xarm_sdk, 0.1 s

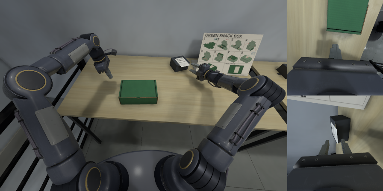R 697 -429 98, 89 39 -24, -24 -5 -97, 40. L 589 154 153, -1 -20 -98, -100 5 0, 0. Base. Head -5 52. Camera 48 -8 632, 61 -5 -79, -9 -100 0
right.set_servo_cartesian([697.4, -429.3, 97.9, -103.8, 2.7, -67.1])
right.set_gripper_position(309)
left.set_servo_cartesian([588.9, 154.3, 153.3, 179.8, -11.8, -92.9])
left.set_gripper_position(0)
base.move(0.0, 0.0, 0.0)
head.move(-4.9, 51.9)

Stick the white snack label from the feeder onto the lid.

right.set_servo_cartesian([716.4, -420.5, 93.6, -103.9, 2.6, -66.6])
right.set_gripper_position(232)
left.set_servo_cartesian([589.1, 154.4, 153.1, 179.8, -11.8, -92.9])
left.set_gripper_position(2)
